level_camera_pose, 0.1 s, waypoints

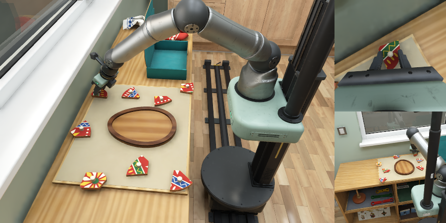R -300 699 920, -46 85 26, 49 0 87, 40. Base. Camera 739, 0 67 74, 100 0 0
R425675480454585526549500587040 B500500500

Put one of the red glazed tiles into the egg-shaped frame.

R425675480455585526549500587000
